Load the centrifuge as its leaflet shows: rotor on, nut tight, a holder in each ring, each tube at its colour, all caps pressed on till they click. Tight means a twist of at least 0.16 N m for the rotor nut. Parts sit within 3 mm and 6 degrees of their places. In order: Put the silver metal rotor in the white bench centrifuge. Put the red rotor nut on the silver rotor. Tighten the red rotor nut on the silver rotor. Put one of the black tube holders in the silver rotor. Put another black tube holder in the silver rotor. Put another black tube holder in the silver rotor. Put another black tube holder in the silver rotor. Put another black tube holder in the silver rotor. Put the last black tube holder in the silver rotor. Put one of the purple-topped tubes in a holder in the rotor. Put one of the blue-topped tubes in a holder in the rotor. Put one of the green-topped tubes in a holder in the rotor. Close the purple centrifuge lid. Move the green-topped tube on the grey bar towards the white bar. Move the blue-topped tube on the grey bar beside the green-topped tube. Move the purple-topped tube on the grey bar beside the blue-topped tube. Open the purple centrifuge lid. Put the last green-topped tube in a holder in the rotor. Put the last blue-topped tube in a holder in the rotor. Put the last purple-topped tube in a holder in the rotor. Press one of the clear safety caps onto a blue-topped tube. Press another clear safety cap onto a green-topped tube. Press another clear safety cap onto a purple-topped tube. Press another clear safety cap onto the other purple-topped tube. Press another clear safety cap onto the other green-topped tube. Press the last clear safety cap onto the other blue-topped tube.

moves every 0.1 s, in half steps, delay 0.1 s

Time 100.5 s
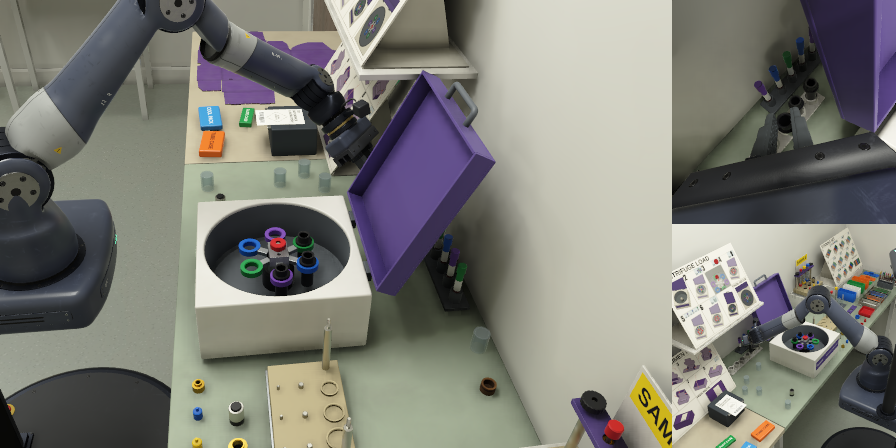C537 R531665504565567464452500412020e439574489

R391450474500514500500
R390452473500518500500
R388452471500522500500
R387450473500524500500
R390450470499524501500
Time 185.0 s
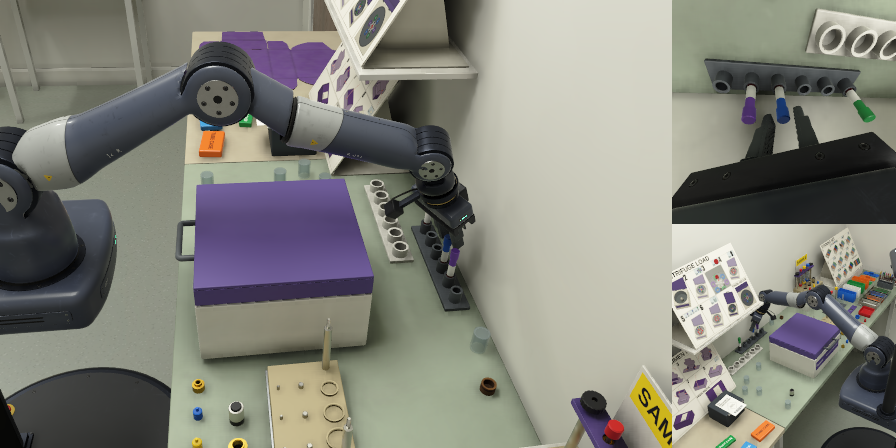C537 R563675473535591522447500585028e463594457

R499498499500500500482
hold
hold
hold
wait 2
R497484500500500500495
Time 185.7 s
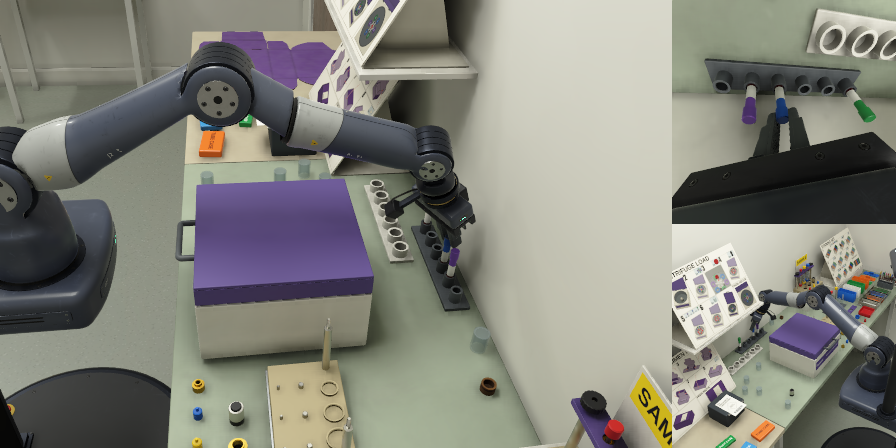C537 R564675473535591522447500585015e463594457

R497468500
R499444499
R499430499
R493432499
R485454502
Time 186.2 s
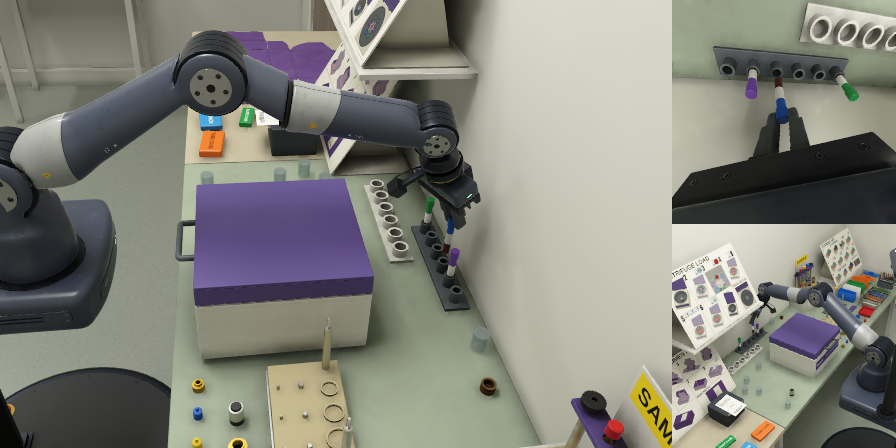C537 R563663473535591522447500585015e461590457

R477480514500498500500
R470502530500494500500
R470514554500490500500
R479516573500488500500
R500520571500490500500
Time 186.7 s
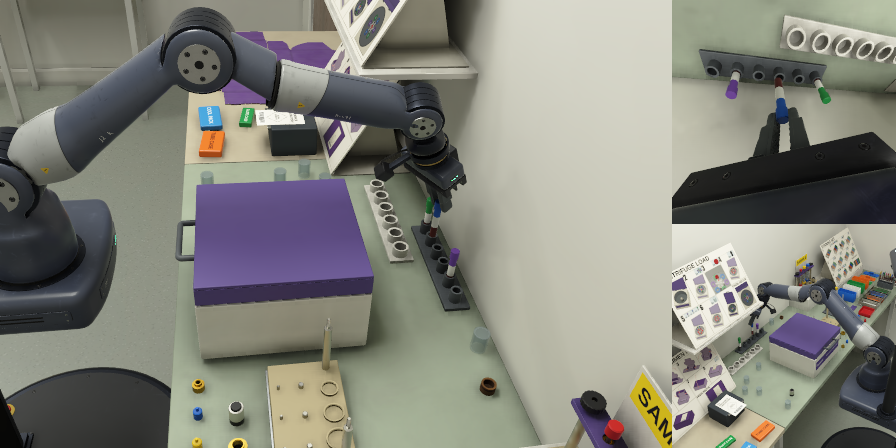C537 R557661483533591523443500582015e456583460

R518522557
R520522534
R509518517
R502508504
R499502499
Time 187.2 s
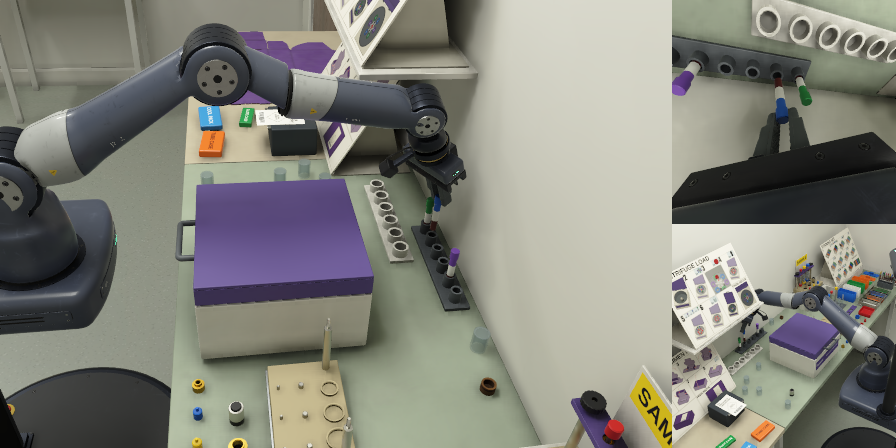C537 R560667494533591524440500580015e460591466

hold
hold
R499502499
R499506499
R499510499
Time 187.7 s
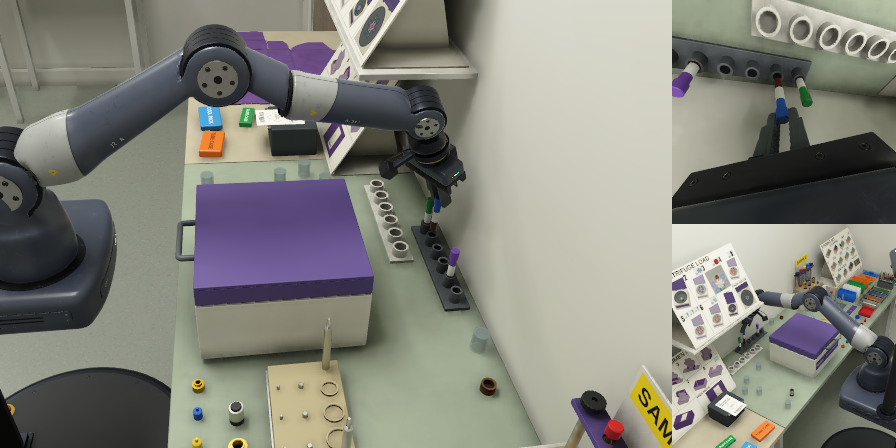C537 R560668494533591525440500580015e460591466

R499512499
R499512499
R499510499
hold
R499500499
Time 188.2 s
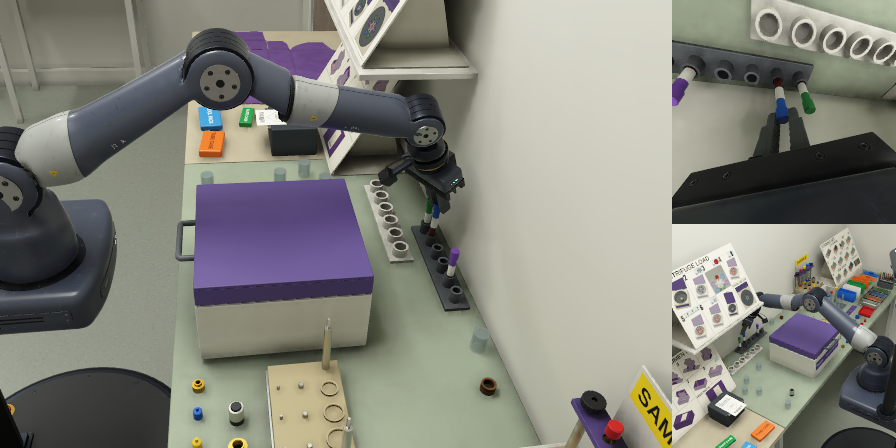C537 R561671494533591525440500580015e461593466

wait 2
R499508499
R499516499
R499518499
R499514499
R499508499
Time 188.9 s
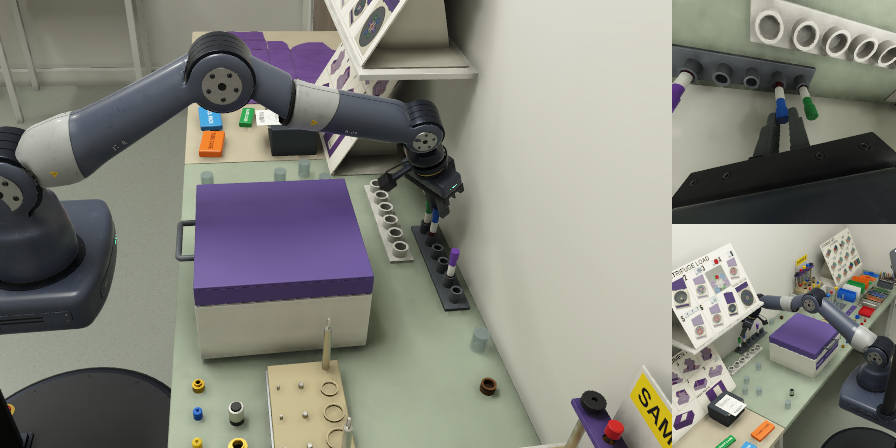C537 R561674494533591525440500580015e462594466

R499502499501500499510
R499500499501500499508
R499500499500500500500
hold
hold
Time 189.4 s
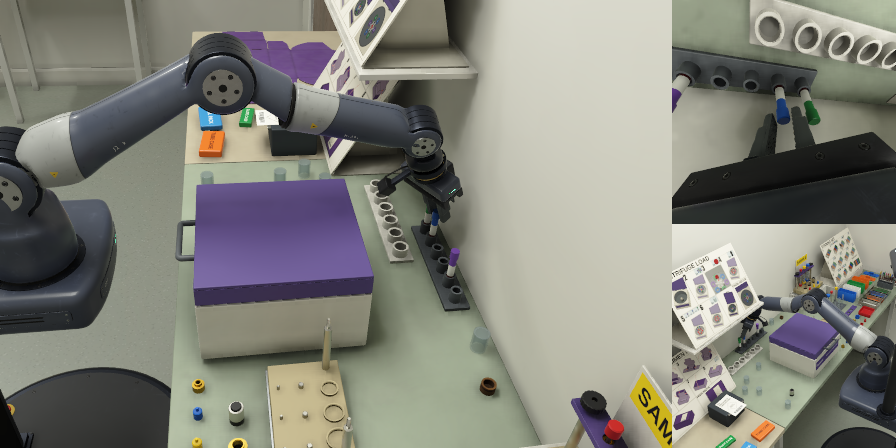C537 R561676494533591525440500580023e462595466

hold
hold
hold
R494484495500502500500
R488470489499506501500
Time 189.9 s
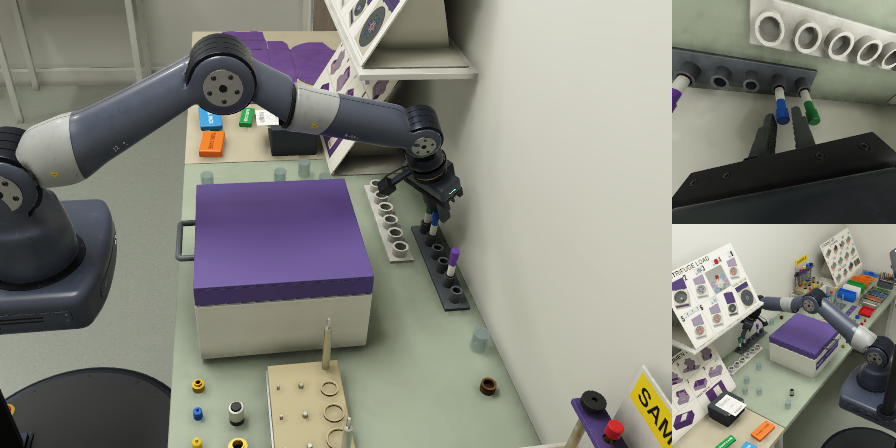C537 R561676494533591525440500580023e462595466

R482450475497512503500
R479436464497520506505
R485440448496526507500
R493458437495528509500
R505482423495530509500
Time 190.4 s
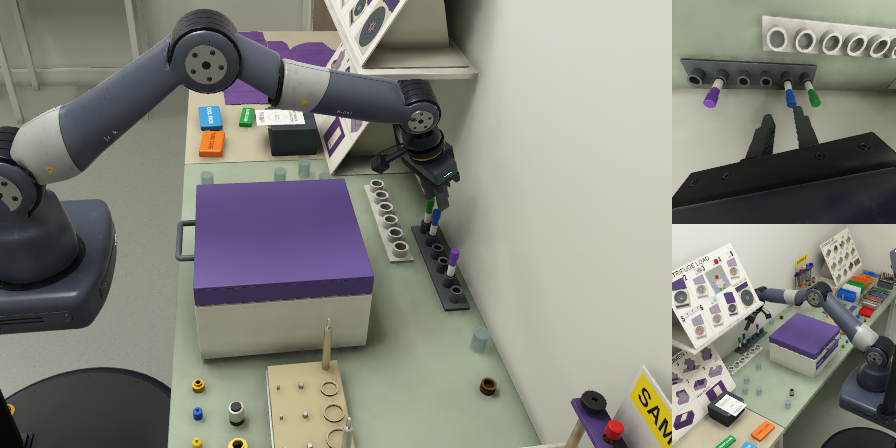C537 R557663486533593518452500588028e457585464

R515500416496530510500
R519516417498526509500
R519522428497522506500
R514522455499514504500
R509520481499506501500
